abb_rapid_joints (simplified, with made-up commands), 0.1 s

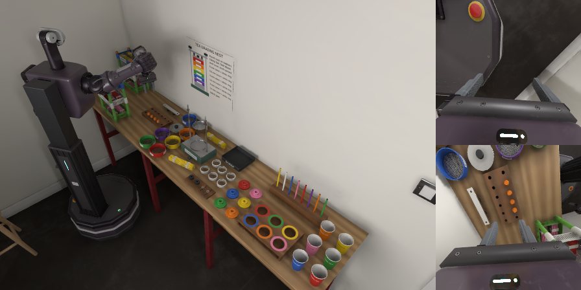R joints 140 59 -141 113 -75 19 91, 432 -323 1020, 0 1 -100, -71 71 0, 46. L joints 8 21 -119 30 3 -8 116, 74 293 393, 0 0 -100, 0 100 0, 110. Torso joints 746. Base. Camera -1187 -1265 2101, 72 20 -66, 26 -96 0
T_ROB_R: MoveAbsJ [139.8,58.9,-141.1,113.4,-74.9,19.1,90.9], v10, fine, tool0;
T_ROB_R: g_MoveTo 46.0;
T_ROB_L: MoveAbsJ [7.7,20.6,-118.6,29.9,2.9,-8.1,116.3], v10, fine, tool0;
T_ROB_L: g_MoveTo 110.0;
Set_torso [745.9];
Set_base [0.0,0.0,0.0];

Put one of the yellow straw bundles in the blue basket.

T_ROB_R: MoveAbsJ [136.1,64.1,-142.0,107.5,-75.8,14.6,82.9], v400, fine, tool0;
T_ROB_L: MoveAbsJ [8.1,21.3,-118.7,31.2,2.8,-8.7,116.2], v60, fine, tool0;
Set_torso [744.4];
Set_base [0.0,0.2,0.0];
